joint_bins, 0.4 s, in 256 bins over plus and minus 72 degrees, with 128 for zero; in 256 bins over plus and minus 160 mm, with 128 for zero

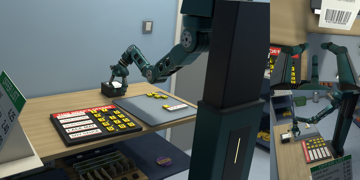R joints 5 46 66 38 -95 118, 631 21 860, 0 0 -100, -40 -92 0, 41, tips 0 -29 153, 25 14 153, -25 14 153. Torso joints 606. Base. Camera -674 781 1377, 79 -52 -32, -54 -84 5

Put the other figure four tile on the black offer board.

147 132 121 122 137 140 71 128 128 128 128 128 128 128 128 128 128 128 128 128
